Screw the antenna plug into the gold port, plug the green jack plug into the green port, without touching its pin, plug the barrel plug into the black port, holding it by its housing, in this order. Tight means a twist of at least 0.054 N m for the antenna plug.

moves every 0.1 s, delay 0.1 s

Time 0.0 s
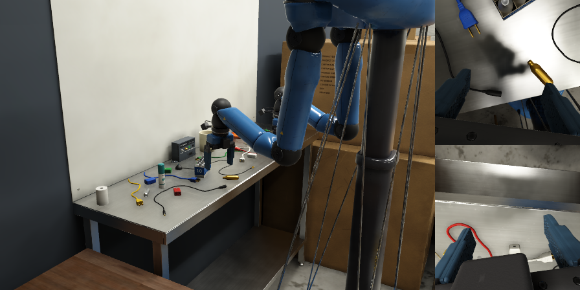C516 R569635702492600505472503404094e630601648 L503635630496600506584500555094e558601571

hold
B500499504
B501497516
B502494532
B503492545
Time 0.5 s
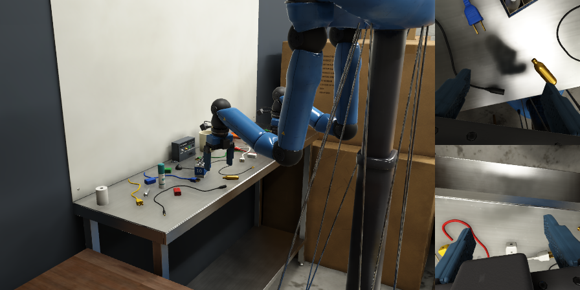C516 R566635701492600505475503403094e629601649 L502635627496600506582500558094e558601570

B504490556
B505488564
B505488567
B505488567
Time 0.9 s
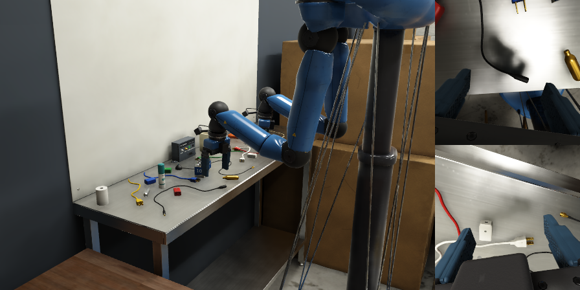C516 R548635696491600503493503400094e621601655 L499635611495600505570500571094e564601566

B504489563
B504490556
B503492544
B502494530
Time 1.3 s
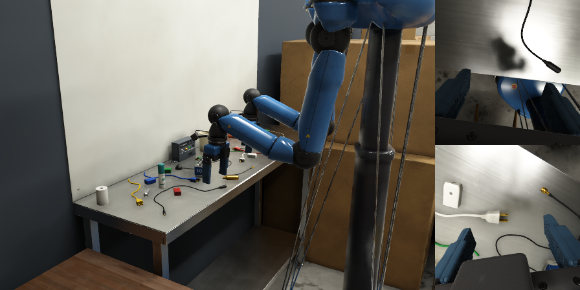C516 R532635688491600502512503401094e610601661 L499635596494600504556500583094e572601563

B501497515
hold
hold
R502501497500496500494
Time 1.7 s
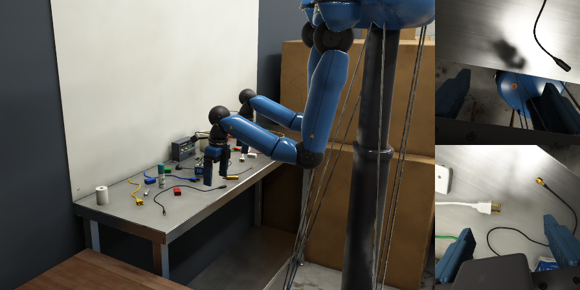C516 R528635686491600501516503401094e606601663 L499635592494600504552500585094e574601563

R504503493500491499478
R507506488501485498500
R510508484501478497460
R513510482500474497460
